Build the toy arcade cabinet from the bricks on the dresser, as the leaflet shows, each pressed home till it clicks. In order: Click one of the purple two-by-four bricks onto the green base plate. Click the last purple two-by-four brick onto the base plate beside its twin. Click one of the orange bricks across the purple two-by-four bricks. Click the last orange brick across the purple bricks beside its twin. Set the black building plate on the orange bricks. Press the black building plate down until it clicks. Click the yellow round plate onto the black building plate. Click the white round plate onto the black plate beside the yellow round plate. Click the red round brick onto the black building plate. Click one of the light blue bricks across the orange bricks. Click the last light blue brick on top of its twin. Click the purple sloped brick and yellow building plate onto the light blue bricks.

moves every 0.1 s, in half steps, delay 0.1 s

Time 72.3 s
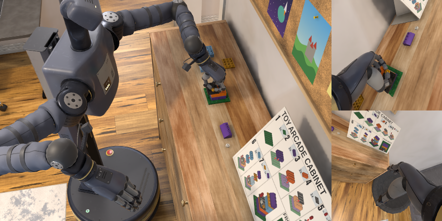C549 R458726372500600500598500478096t515488623i521606624m504606625r487607622l472604602e363708391 L539778516500600500412500547004t518467607i519441609m506455562r490458556l478458551e504742607

L501508504
hold
hold
hold
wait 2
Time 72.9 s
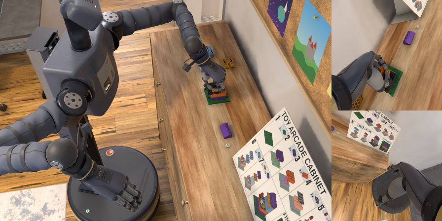C549 R458726372500600500598500478096t515488623i521606624m504606625r487607622l472604602e363708391 L540780517500600500412500547004t518467607i519441609m506455562r490458556l478458551e504742607

hold
L500502500
L500506500
hold
L500504500
hold
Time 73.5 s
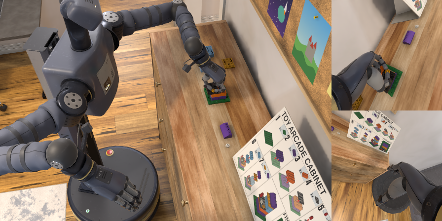C549 R458726372500600500598500478096t515488623i521606624m504606625r487607622l472604602e363708391 L540780516500600500412500547004t518467607i519441609m506455562r490458556l478458551e504743607

L500502500
L500502500
hold
hold
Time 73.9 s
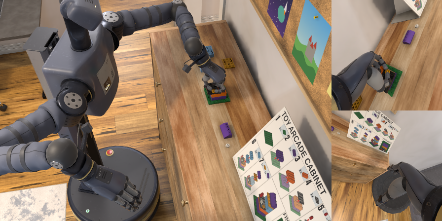C549 R458726372500600500598500478096t515488623i521606624m504606625r487607622l472604602e363708391 L540781516500600500412500547004t518467607i519441609m506455562r490458556l478458551e504743607

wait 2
L500504500
L500508500
L500508500
L500508500
L500508500
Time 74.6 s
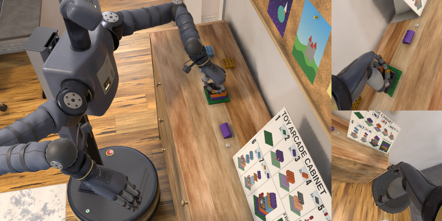C549 R458726372500600500598500478096t515488623i521606624m504606625r487607622l472604602e363708391 L540782516500600500412500547004t518467607i519441608m506455562r490458556l478458551e504744607

hold
L500508500t501493497r500499500
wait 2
L500506500t500496499i500505498
L500502500t500499500i500500501r500501500e500494500
Lt500502500i500498500e500494502
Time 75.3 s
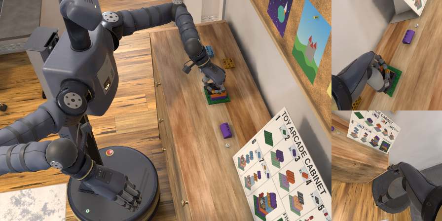C549 R458726372500600500598500478096t515488623i521606624m504606625r487607622l472604602e362708391 L540782516500600500412500547004t518467607i518441609m506455562r490457556l478458551e504743607

L500500502t500504501i500497500
L500486502t500505500i500496500
L501470496500502500500i500497500
L505464470500504500500t500500499i500497499m500501504r500500503l500501503
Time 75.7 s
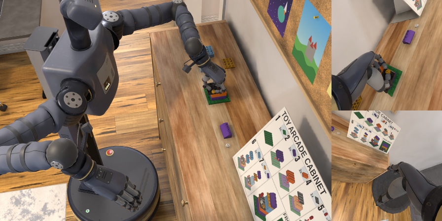C549 R458726372500600500598500478096t515488623i521606624m504606625r487607622l472604602e362708391 L540780516500600500412500547010t518472607i518438609m506455562r490458556l478458551e504742608

L509468440500508500500i499498499m500502507r500501504
L513480408500512500500m500502507r500503504l501502506
L516492389500514500500m500500506r500501505l500501504e539492403
L519502379500516498500m500500505r500500504l500500503e534496391
